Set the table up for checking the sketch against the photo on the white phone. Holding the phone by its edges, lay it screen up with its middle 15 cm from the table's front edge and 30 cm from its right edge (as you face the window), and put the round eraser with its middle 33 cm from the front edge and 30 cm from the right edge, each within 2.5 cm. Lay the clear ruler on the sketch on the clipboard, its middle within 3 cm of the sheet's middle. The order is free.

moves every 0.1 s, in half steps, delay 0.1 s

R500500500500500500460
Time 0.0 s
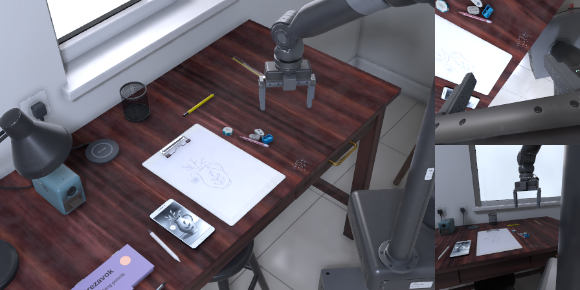C544 R535752545500600501600500504110e604638497

R493506505500500500460
R482514515500500500460
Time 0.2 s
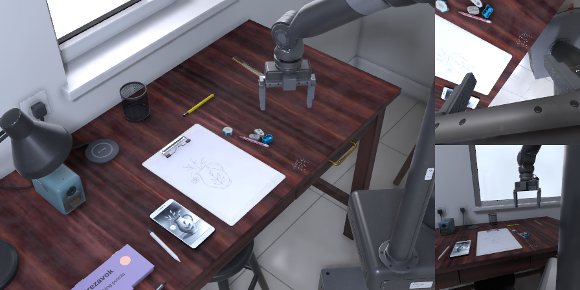C544 R534753546500600501600499504110e604638498

R465528528
R451542540
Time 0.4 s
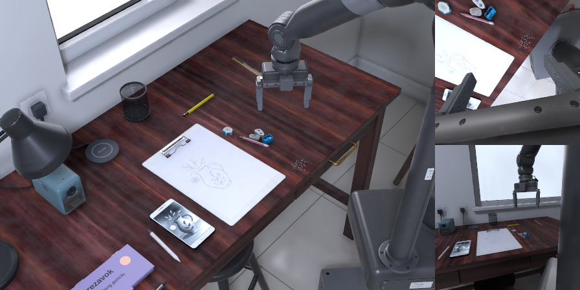C544 R530756549501600500600499504097e600640501

R440552550500500500460
R432558557500500500460
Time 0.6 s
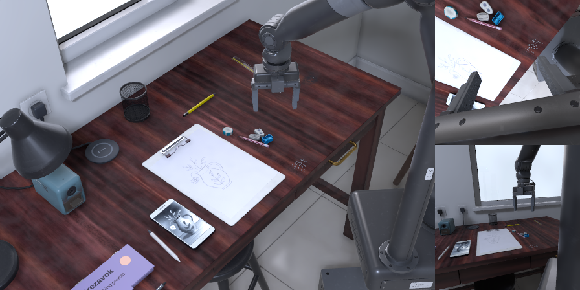C544 R525760553501600500600499504083e592643506

R429562560501500502467
R427564561
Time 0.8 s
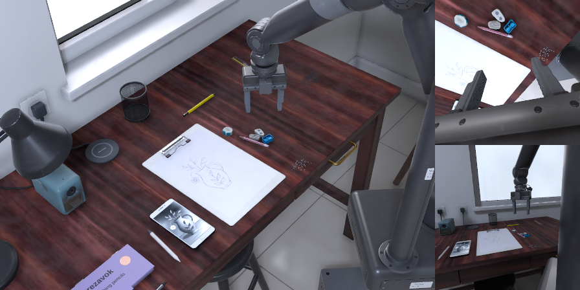C544 R518767559501600500600499504065e584649512

R427564561
R428566559
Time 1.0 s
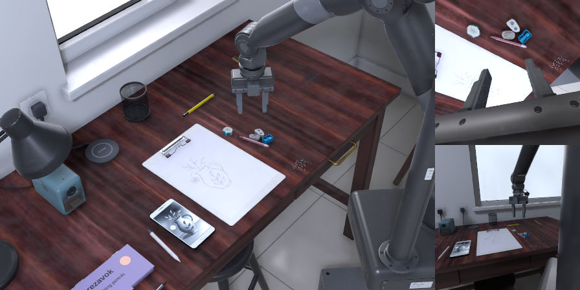C544 R510773566501600500600499504050e576656519

R435566554
R445568546
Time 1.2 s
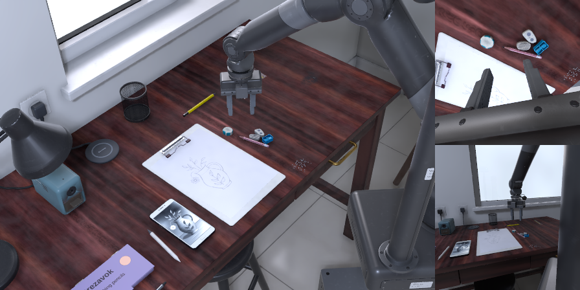C544 R503781572501600500600499504050e569663524

R459562532
R475552520
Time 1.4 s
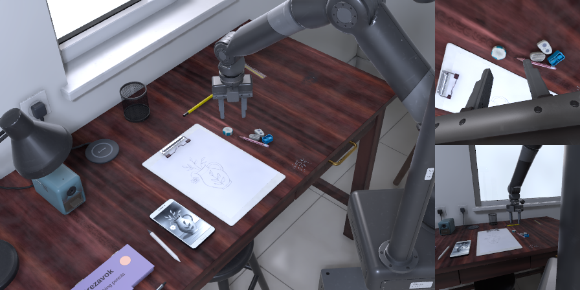C544 R499788576501600500600499504050e564670528

R488538509
R497528503
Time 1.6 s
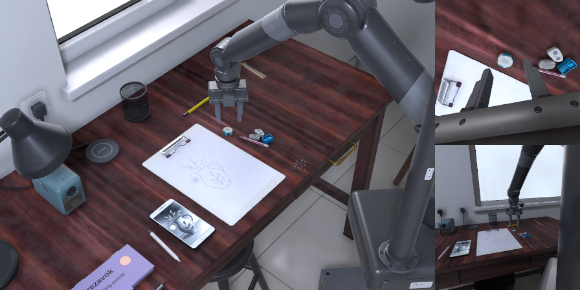C544 R497792577501600500600499504050e562673529

R500514500
R500506500
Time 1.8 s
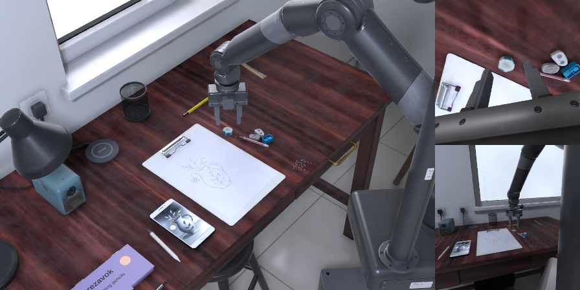C544 R497794577500600500600500504050e561674530

R500500500498500501500
hold
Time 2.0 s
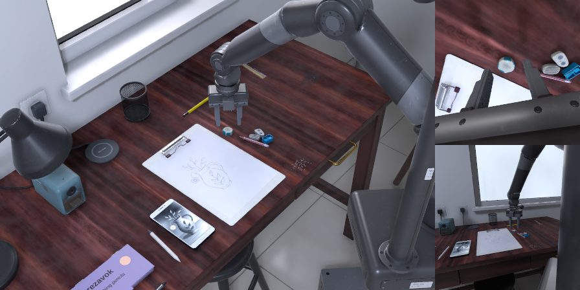C544 R497794577500600500600500504050e561674530

hold
R499506496
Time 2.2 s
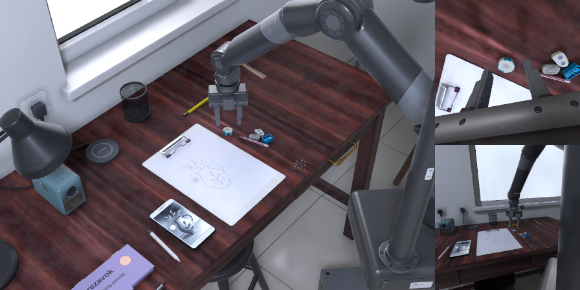C544 R497794577500600500600500504050e562674530

R497514492
R495524491
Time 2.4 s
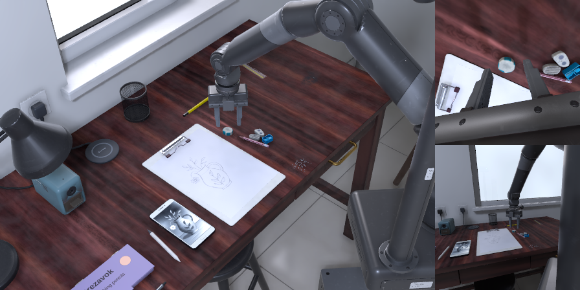C544 R497795576500600500600500504050e561675530

R495526493
R497524497
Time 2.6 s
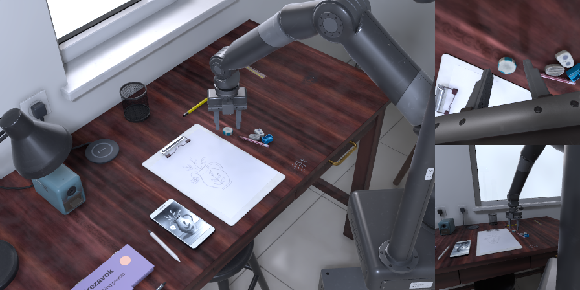C544 R496799575500600500600500504050e560676530

R499516498
R500508500
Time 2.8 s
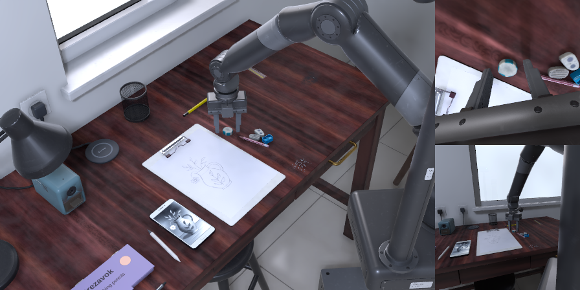C544 R496800575500600500600500504050e559677531

hold
R500500500500500500469
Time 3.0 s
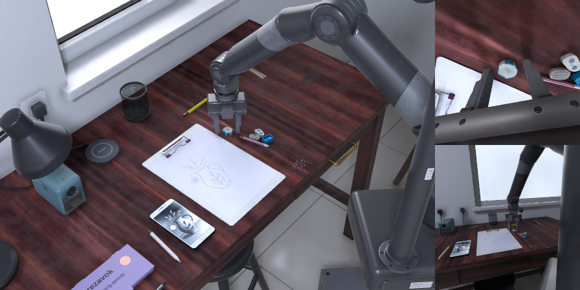C544 R496801575500600500600500504050e559677531

hold
hold
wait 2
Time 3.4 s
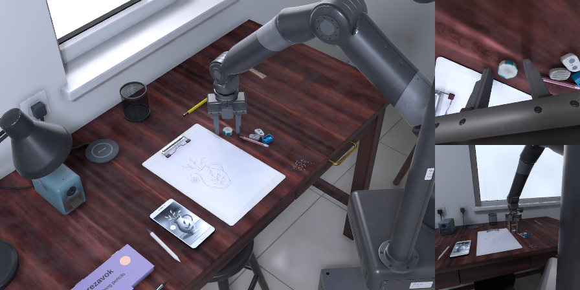C544 R496801575500600500600500504040e559677531

hold
hold
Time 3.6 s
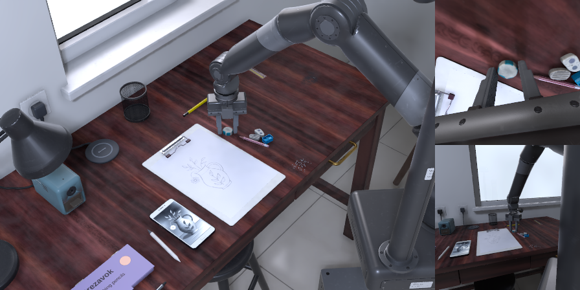C544 R496801575500600500600500504029e559677531

hold
hold
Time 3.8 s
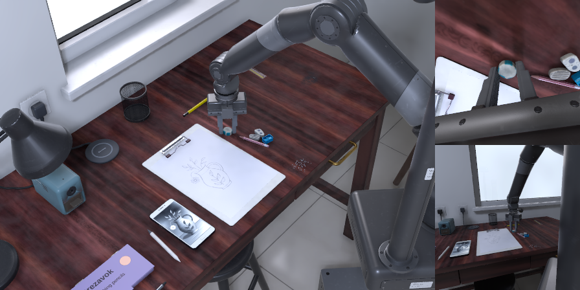C544 R496801575500600500600500504027e559677531

R500494500
R500486500
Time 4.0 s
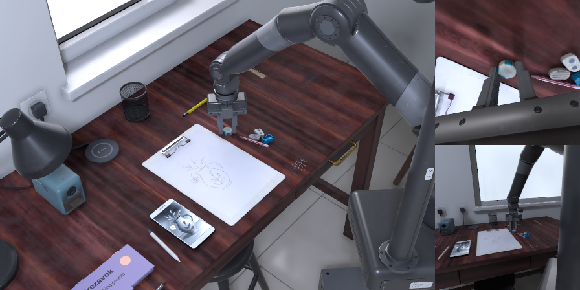C544 R496800575500600500600500504027e559677531

R500472500500500500490
R500460500
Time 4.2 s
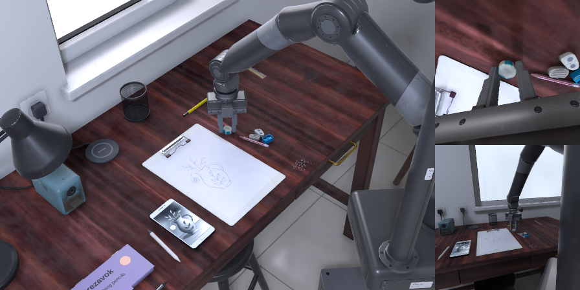C544 R496797575500600500600500504027e560676530

R500464500
R500480500
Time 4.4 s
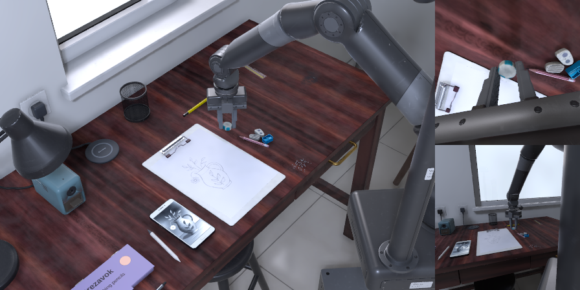C544 R496793575500600500600500504027e561674529

hold
hold
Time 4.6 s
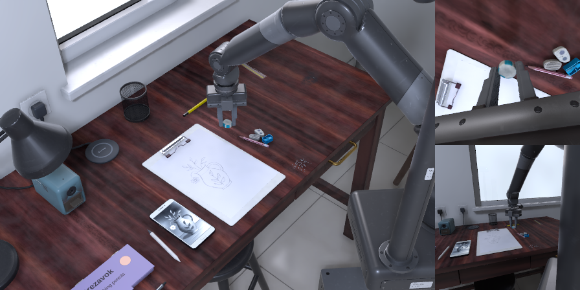C544 R496793575500600500600500504027e561673529

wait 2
R506492511
R515482524
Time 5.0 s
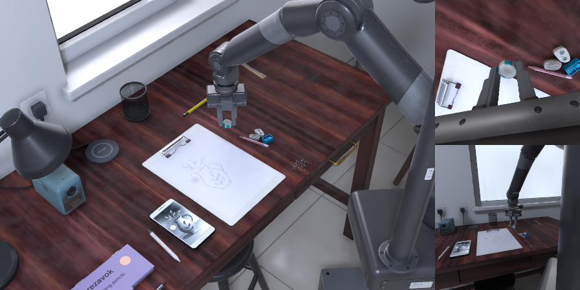C544 R497792577500600500600500504027e562673529

R528476547
R539476566
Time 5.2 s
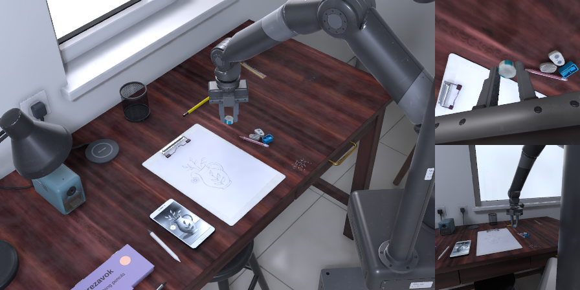C544 R500790582500600500600500504027e564672531

R548482583
R551490592
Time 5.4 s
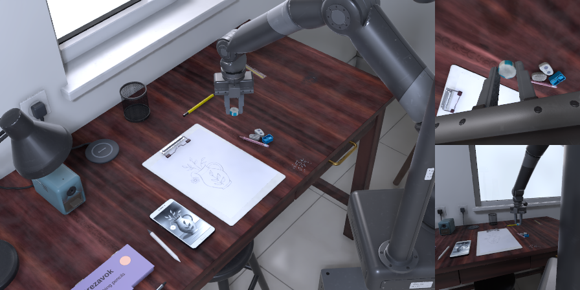C544 R504788589500600500600500504027e567672535

R554496595
R554498595
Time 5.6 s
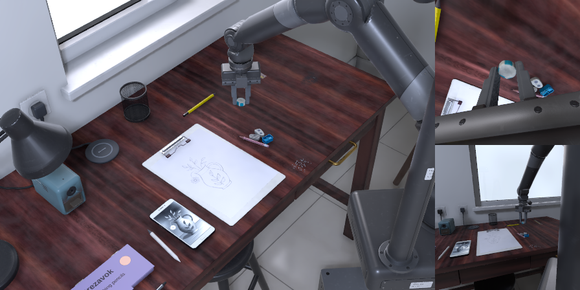C544 R512788601500600499600500504027e570674540

R554502595
R553508591
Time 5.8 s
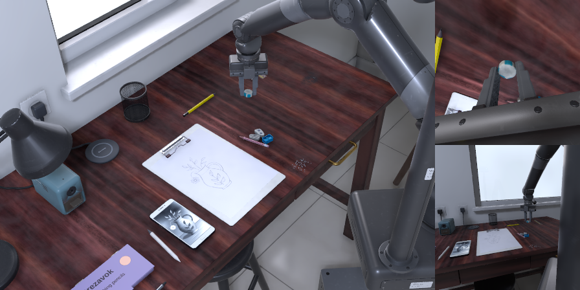C544 R517788611500600499600500504027e572676545

R546520579503500501500
R535528562
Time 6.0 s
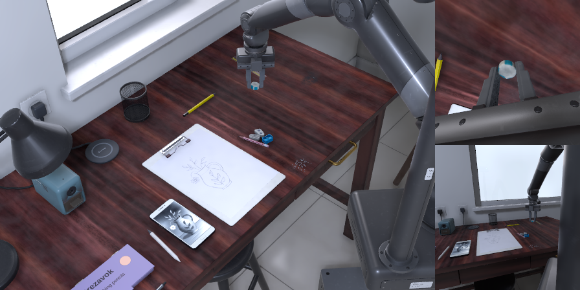C544 R522790619500600500600500504027e575679549

R524536542
R516538526
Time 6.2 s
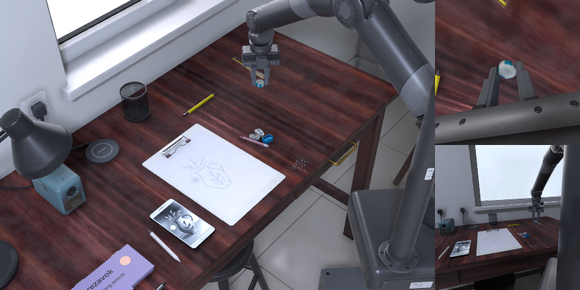C544 R524794622500600500600500504027e575683553

R507534512
R502528506
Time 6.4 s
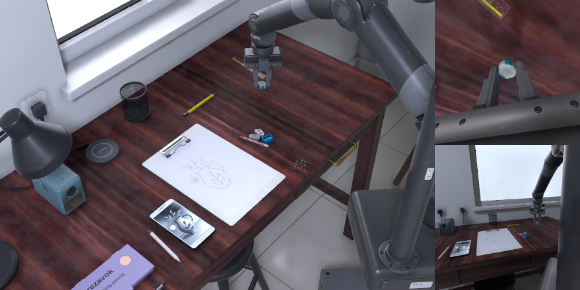C544 R525798623500600500600500504027e575685554

R501524502
R502518499
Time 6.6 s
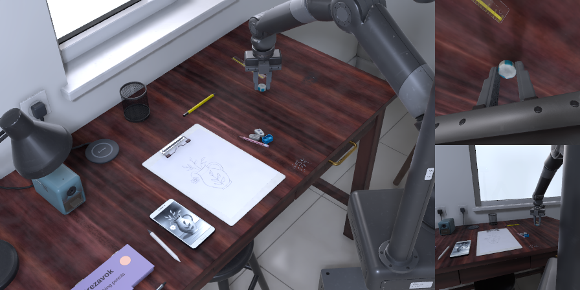C544 R525800624500600500600500504027e575687555

R500510500
hold
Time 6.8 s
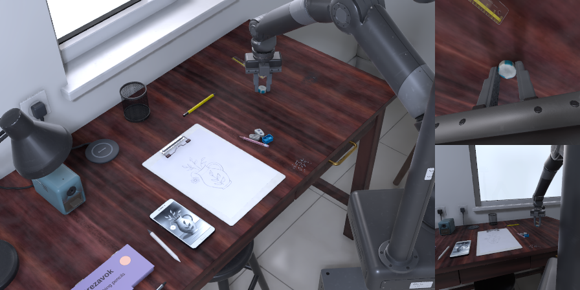C544 R525801624500600500600500504027e574687555

hold
R500500500
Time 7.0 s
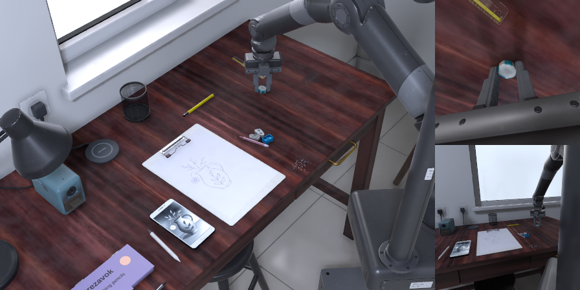C544 R525801624500600500600500504027e574687555

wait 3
R500500500500500500519
hold
hold
